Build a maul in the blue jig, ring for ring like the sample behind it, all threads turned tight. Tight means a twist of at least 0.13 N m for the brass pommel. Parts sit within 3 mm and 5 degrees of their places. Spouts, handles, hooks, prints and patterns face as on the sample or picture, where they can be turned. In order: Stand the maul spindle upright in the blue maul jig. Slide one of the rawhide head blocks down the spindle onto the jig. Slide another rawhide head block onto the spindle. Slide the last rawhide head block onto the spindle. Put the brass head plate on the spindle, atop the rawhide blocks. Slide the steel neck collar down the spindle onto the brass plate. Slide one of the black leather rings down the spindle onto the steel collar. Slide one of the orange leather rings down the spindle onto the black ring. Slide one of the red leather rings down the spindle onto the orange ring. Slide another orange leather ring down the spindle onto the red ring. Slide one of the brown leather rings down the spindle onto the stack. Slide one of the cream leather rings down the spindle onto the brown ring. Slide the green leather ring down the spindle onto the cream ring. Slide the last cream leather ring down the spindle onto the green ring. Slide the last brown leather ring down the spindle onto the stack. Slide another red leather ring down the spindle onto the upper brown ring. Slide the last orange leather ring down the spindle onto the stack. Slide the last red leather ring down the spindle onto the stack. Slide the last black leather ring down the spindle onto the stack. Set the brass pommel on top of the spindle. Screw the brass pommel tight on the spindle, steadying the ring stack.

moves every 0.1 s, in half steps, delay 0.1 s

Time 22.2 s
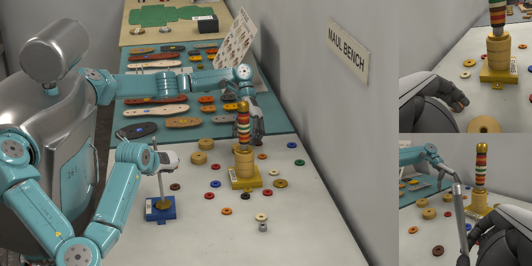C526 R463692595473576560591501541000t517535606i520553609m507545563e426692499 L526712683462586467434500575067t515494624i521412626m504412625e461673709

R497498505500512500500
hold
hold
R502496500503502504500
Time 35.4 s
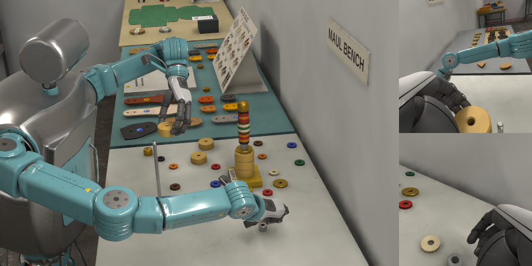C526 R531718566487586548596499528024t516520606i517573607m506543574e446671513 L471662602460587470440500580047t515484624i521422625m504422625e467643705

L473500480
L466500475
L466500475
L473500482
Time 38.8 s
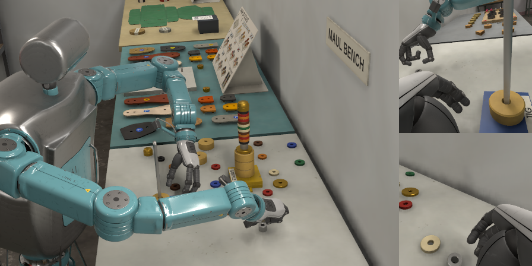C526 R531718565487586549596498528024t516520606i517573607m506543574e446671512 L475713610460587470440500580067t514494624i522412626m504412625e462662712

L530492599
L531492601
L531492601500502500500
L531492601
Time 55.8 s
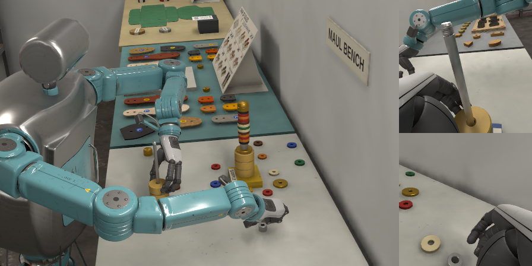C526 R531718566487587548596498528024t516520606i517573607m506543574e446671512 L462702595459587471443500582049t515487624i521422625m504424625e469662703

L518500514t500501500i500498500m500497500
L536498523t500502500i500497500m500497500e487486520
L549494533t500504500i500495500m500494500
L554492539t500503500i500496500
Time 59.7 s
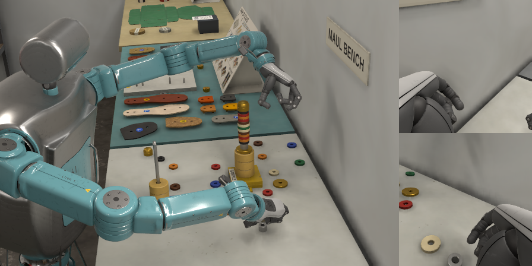C526 R531718566487587548596498528024t516520606i517573607m506543574e446671512 L548664620480582447406499535029t515483609i516423610m506456574e476645691

L520610529498522498500e509554478
L515612520498516500500e508554475
L508612513496512501500e505554475
L501612504496506501500
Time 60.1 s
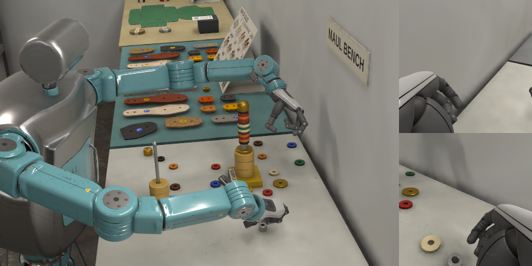C526 R531718566487587548596499528024t516520606i517573607m506543574e446671512 L552687627472581449413501549031t515485609i516421609m506456574e478657686

L493608497498502500500
L491600493498500500500
L493582491498498500500
L492564489
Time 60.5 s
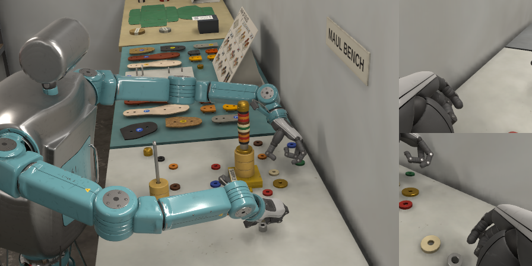C526 R531718566487587548596498528024t516520606i517573607m506543574e446671513 L551710626470579447414501551032t515485609i516421609m506456574e477669683

L493540491
L497518496
hold
hold
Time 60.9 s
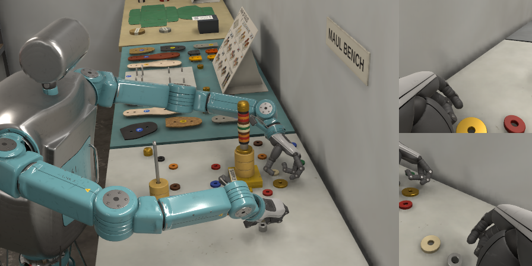C526 R531717566487587548596498528024t516520606i517573607m506543574e446671513 L550720625470579447414501551032t515485609i516421609m506456574e476674681

hold
L497510496i500501500
L495520491t500496499i500504499m500500498
L494526489498500500500t500499500i500501500m501500500
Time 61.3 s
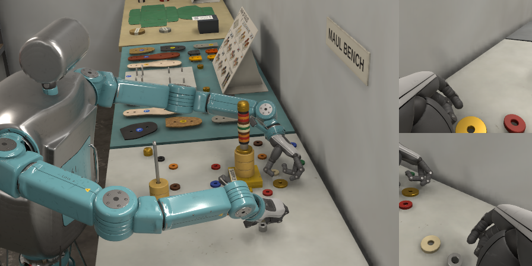C526 R531717566487587548596498528024t516520606i517573607m506543574e446671513 L550721624470579447414501551031t515485609i516421609m506456574e476674681

L495522491t501496499i501504499m500500498
L495514495t501493499i501507498m500500497
Lt501492498i501508497
Lt500503499i500496499m500500502
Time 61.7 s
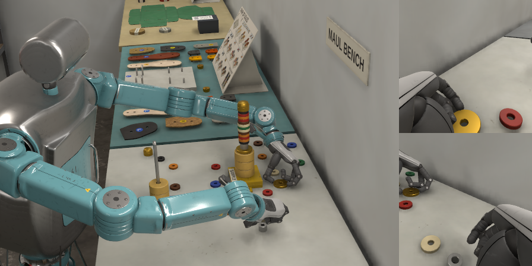C526 R531717566487587548596498528024t516520606i517573607m506543574e446671513 L549725623470579446414502551024t516481608i516426608m506456571e476677680

hold
Lt499505499i499494500
Lt500502499i500498500
Lt500499499i500503500
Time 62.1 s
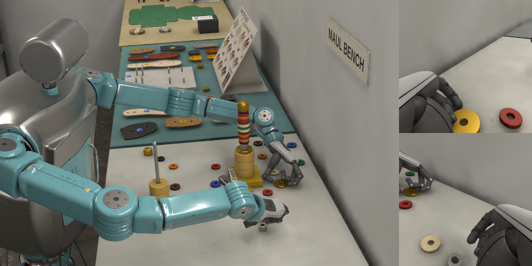C526 R531717566487587548596498528024t516520606i517573607m506543574e446671513 L549725623470579446414502551031t516484607i516421607m506456574e476677681

Lt501495499i501506500
L502502500
Lt501495500i501505500
Lt500499500i500501500
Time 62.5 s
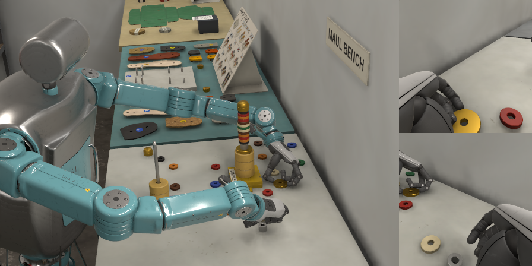C526 R531717566487587548596498528024t516520606i517573607m506543574e446671513 L549725623470579446414502551026t516481606i517426607m506456574e476677680

Lt500496499i500504498m500500498
L498498500t500492498i501508497m500500497
L498480502t500491498i501509497m500500497
L499458506500502502500m500500497e501474518
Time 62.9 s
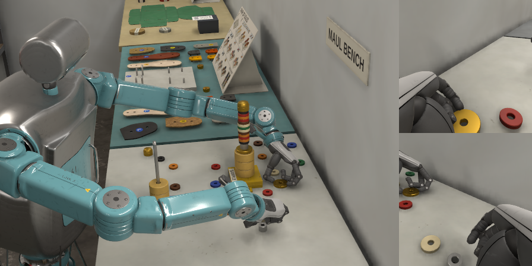C526 R531718565487587548596499528024t516520606i517573607m506543574e446671513 L549725623470579446414502551024t516480606i517426607m506456572e476677680

L496434513500506500500t501491498m500500497e504462526
L493418519500508500500m500500497
L490406528500510500500m500500497
L486398532500512500500
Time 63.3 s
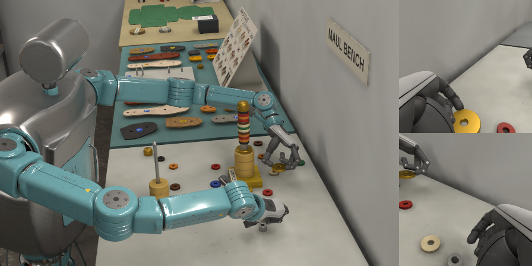C526 R531717566487586548596498528024t516520606i517573607m506543574e446671512 L548710626468579448416501554024t516480607i517427607m506456568e476670686

L486394532500514500500i501509497m500500497
L484394533500514500500
L485396535500514502500m500500497
L485396537500514502500
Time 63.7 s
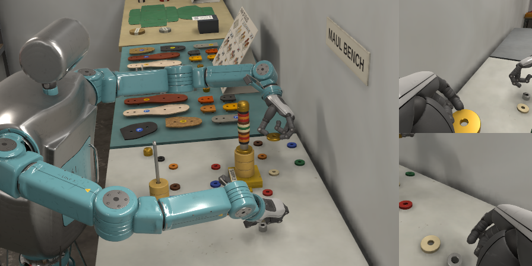C526 R531717565487586549596498528024t516520606i517573607m506543574e446671512 L544687633463579451422502562024t517480607i517427607m506456565e476661690

L487396534500514500500e508438487
L486394532500514500500m500499499e509432477
L482394531500514500500e510430468
L478396529500514500500
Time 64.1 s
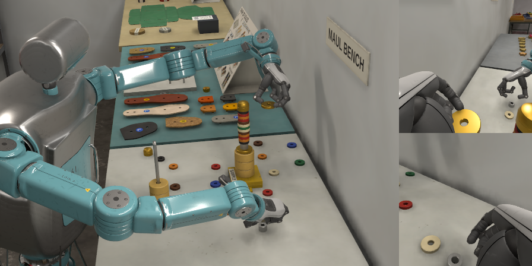C526 R531717566487587548596498528024t516520606i517573607m506543574e446671513 L542668640459579455427501569024t517480607i517427607m506456563e477648688

L467400523500514500500
L453408511500514502500
L445434498500510502500
L441462486500506500500
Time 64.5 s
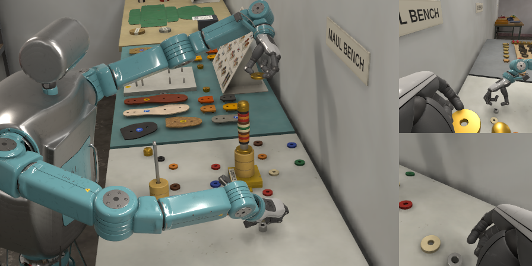C526 R531717565487586549596498528024t516520606i517573607m506543574e446671513 L533644645453579459435501576025t517480607i517427607m506455563e477636683

L441478480500504500500
L433494467e471524565
L420514453e464530570
L415532444498498502500
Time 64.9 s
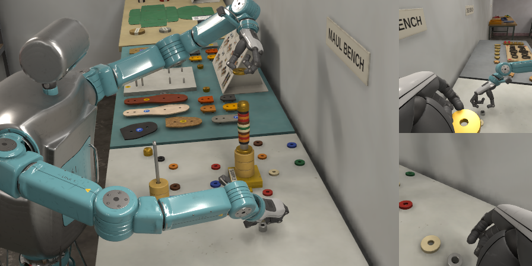C526 R531718565487586549596499528024t516520606i517573607m506543574e446671513 L519641639453579461437501578025t517480607i517427607m506455563e472639697

L415540442498496500500
L418548439498496500500
L420550439498496502500
L420550439498496502500
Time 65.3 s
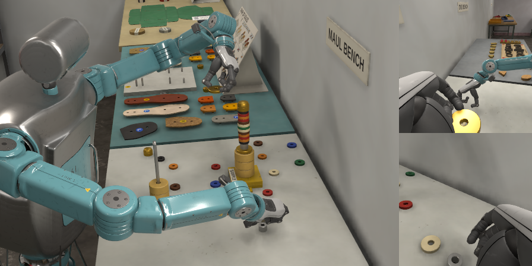C526 R531717566487586549596499528024t516520606i517573607m506543574e446671513 L501650626454579460435501576025t517480607i517427607m506455563e464646709

L420548437500496500500e484510518
L420548437500496500500e490504512
L420546439498496500500
L425540444498496500500
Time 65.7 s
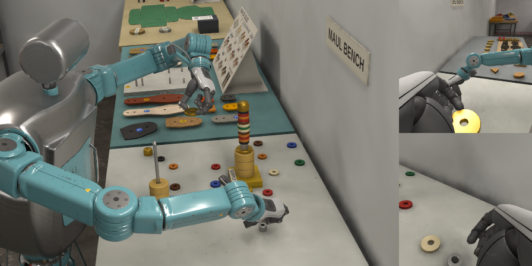C526 R531717565487587548596498528024t516520606i517573607m506543574e446671512 L484660613455579458433501574025t517480607i517427607m506455563e461649713

L432532449500496500500
L445518455
L456508464t499491497
L473504478i501509498
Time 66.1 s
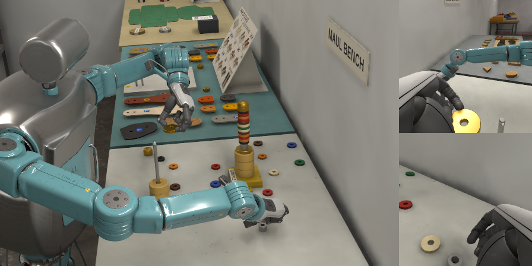C526 R531718565487586548596499528024t516520606i517573607m506543574e446671513 L471666603456579457432501573025t517480607i517427607m506455563e463649711

Lt499494498i501506499
L500500498498498502500
Li501507498
L500500500500500500500t501493498i502508497
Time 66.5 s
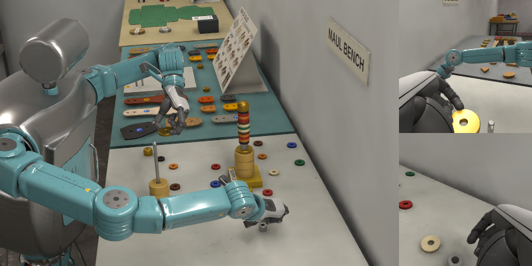C526 R531717566487587548596498528024t516520606i517573607m506543574e446671513 L468666601456578456431501572024t515480606i517426608m506455563e464649709

Ri500499500 Lt501492498i502510497
R501508504t500504500i500495500 L491500493i501510497
R499520510 L479500483t501491498
R498526514i500495500 L472500476i501510497
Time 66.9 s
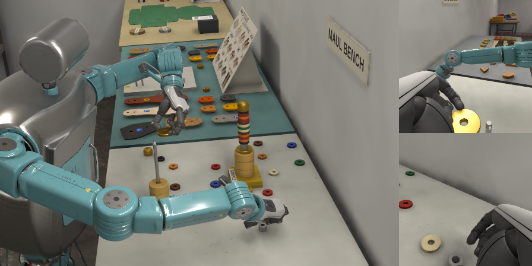C526 R531719566487586548596499528021t516521606i517571608m506543574e446671513 L467667600456579457431501572024t516480606i517426608m506455563e464649709

R498524512t501503500i501495500 L470500474e515486478
R497518508t501503500i501495500 L473500480e512486482
Ri501495500 L482500484
Rt500503500i500495500 L491504493
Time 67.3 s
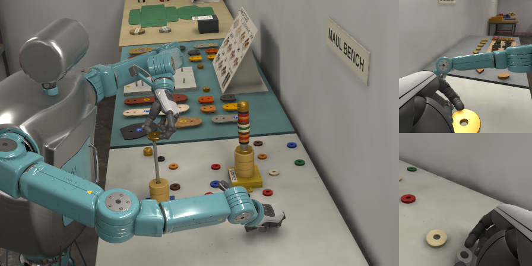C526 R531723568487586549596499528013t517526606i518565608m506543574e446674515 L461667595456579457431501572024t516480607i517426608m506455563e467647705

Rt500503500i500495500 L498510498
Rt500504500i500495500 L500516500
Rt500501499i500498499 L500520500
Rt500504498i501496497m500500498 L500536500
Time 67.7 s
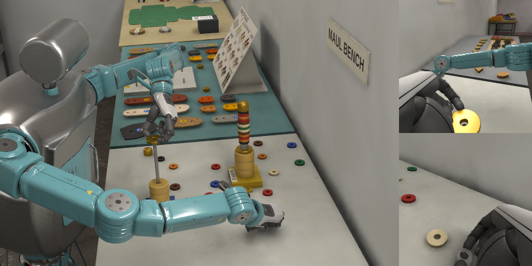C526 R531723568487586549596498528009t517528607i518561609m506543574e446674515 L460669594456579457431501572024t516480607i517426608m506455563e468647704

Rt501507496i502493495m500500497 L500556500
Rm500500497 L500572500
Rt501508497i502490496m500500497 L502582500
Rt500507497m500500497 L500588502e493542505
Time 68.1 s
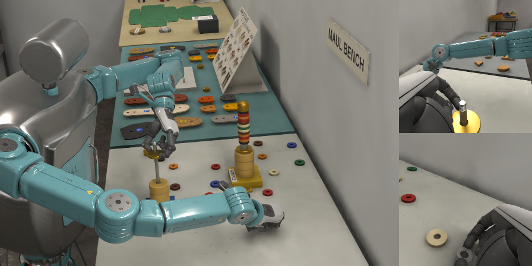C526 R531723568487587548596499528008t518530606i519562608m506543571e446674515 L460682594456579457431501573024t516480607i517426608m506455563e468653705

Ri501489495m500500497 L500590502e493540505
Rm500500497 L500574500
L500550500
Rt500508496m500500497 L500524500
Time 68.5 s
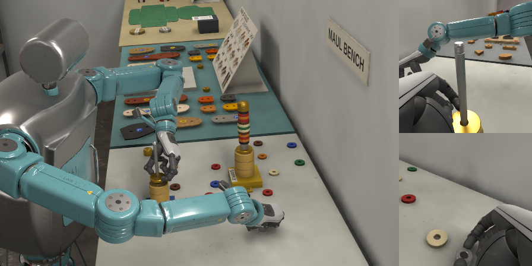C526 R531723568487587548596498528008t518529607i518562608m506544567e446674514 L460699594456578457431501573024t516480607i517426608m506455563e466662706

L500508500
hold
Ri502490495m500501498
L500502500t501492498i501509497
R498490502 Lt500496499i500504499
